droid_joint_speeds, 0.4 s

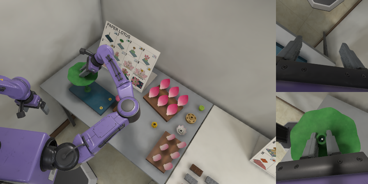R joints 103 49 78 83 -16 -88 132, 549 -153 204, -12 66 -74, 98 18 0, 24. L joints 158 10 53 128 -15 -59 87, 300 20 179, 0 0 -100, 0 100 0, 94. Torso joints 645. Base. Camera -79 -472 1085, 53 0 -85, 11 -99 7

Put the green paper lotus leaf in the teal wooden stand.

[-0.27, 0.00, -0.01, 0.00, -0.19, 0.24, -0.25, 0.76, 0.00, 0.00, 0.00, 0.00, 0.00, 0.00, 0.00, 0.00, 0.001, 0.000, 0.000, 0.000]
